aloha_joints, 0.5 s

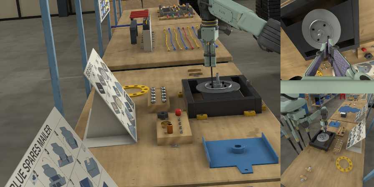R joints -66 105 62 124 61 102 134, 569 -9 179, 1 -3 -100, 33 94 -3, 4. Torso joints 618. Base. Camera 797 1758 614, 4 -96 -29, -100 -1 -9
[-1.149, 1.832, 1.082, 2.167, 1.064, 1.772, 2.335, 0.03, 0.618, 0.000, 0.000, 0.000]

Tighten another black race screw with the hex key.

[-1.153, 1.855, 1.080, 2.151, 1.037, 1.769, 2.562, 0.00, 0.618, 0.000, 0.000, 0.000]
